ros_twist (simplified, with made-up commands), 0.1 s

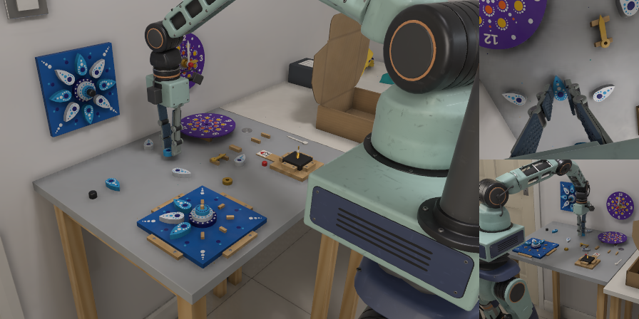R 664 -48 39, 0 -1 -100, -100 -1 0, 25. Camera -173 578 562, 60 -64 -48, -72 -70 2

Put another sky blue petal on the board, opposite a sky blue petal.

twist: {linear: {x: -0.160, y: 0.047, z: 0.080}, angular: {x: 0.00, y: 0.00, z: 0.00}}
gripper: {position: 0.017}
